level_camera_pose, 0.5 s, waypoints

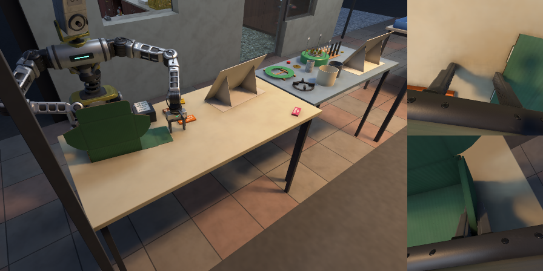R -588 838 951, 19 86 -48, -93 0 -38, 9. L -156 867 1144, 0 100 -1, -92 0 -38, 68. Base. Camera 881, 0 62 78, 100 1 0
R353709488519586452407500462009 L461717536500600499408500462068 B500500500

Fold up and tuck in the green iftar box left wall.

R353711488519587454407500463000 L459713535499600499408499462068
